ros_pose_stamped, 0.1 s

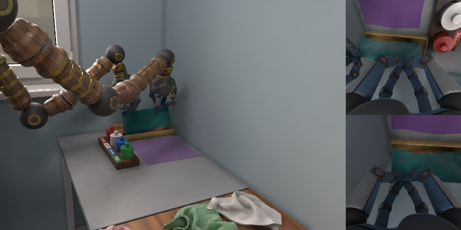R 860 109 941, 25 38 -89, -55 81 19, 8, tips 0 -15 175, 13 -2 174, -1 12 174, -12 0 173. L 694 146 941, 33 12 -94, -80 -50 -34, 5, tips 0 13 177, 10 1 174, 0 -11 176, -12 0 176. Base. Camera -47 -1023 1341, 63 72 -30, 76 -65 3
right_pose: {position: {x: 0.8604, y: 0.1094, z: 0.9412}, orientation: {x: -0.265, y: 0.935, z: 0.155, w: 0.178}}
right_gripper: {position: 0.0082}
right_thumb: {thumb_x: 0.0000, thumb_y: -0.0154, thumb_z: 0.1745}
right_index: {index_x: 0.0126, index_y: -0.0016, index_z: 0.1743}
right_middle: {middle_x: -0.0011, middle_y: 0.0124, middle_z: 0.1741}
right_ring: {ring_x: -0.0116, ring_y: 0.0003, ring_z: 0.1735}
left_pose: {position: {x: 0.6944, y: 0.1459, z: 0.9407}, orientation: {x: -0.859, y: 0.481, z: -0.114, w: 0.136}}
left_gripper: {position: 0.0046}
left_thumb: {thumb_x: 0.0000, thumb_y: 0.0133, thumb_z: 0.1768}
left_index: {index_x: 0.0096, index_y: 0.0009, index_z: 0.1743}
left_middle: {middle_x: -0.0001, middle_y: -0.0109, middle_z: 0.1757}
left_ring: {ring_x: -0.0117, ring_y: -0.0002, ring_z: 0.1757}
base: {forward: 0.0000, left: 0.0000, turn_left: 0.000}

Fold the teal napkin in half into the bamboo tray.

right_pose: {position: {x: 0.8605, y: 0.1096, z: 0.9413}, orientation: {x: -0.266, y: 0.935, z: 0.155, w: 0.178}}
right_gripper: {position: 0.0000}
right_thumb: {thumb_x: 0.0000, thumb_y: -0.0139, thumb_z: 0.1737}
right_index: {index_x: 0.0082, index_y: 0.0003, index_z: 0.1710}
right_middle: {middle_x: 0.0002, middle_y: 0.0082, middle_z: 0.1710}
right_ring: {ring_x: -0.0083, ring_y: 0.0001, ring_z: 0.1709}
left_pose: {position: {x: 0.6944, y: 0.1460, z: 0.9408}, orientation: {x: -0.859, y: 0.481, z: -0.114, w: 0.136}}
left_gripper: {position: 0.0000}
left_thumb: {thumb_x: 0.0000, thumb_y: 0.0078, thumb_z: 0.1734}
left_index: {index_x: 0.0036, index_y: -0.0002, index_z: 0.1710}
left_middle: {middle_x: 0.0000, middle_y: -0.0025, middle_z: 0.1710}
left_ring: {ring_x: -0.0027, ring_y: 0.0003, ring_z: 0.1706}
base: {forward: -0.0001, left: 0.0000, turn_left: 0.000}
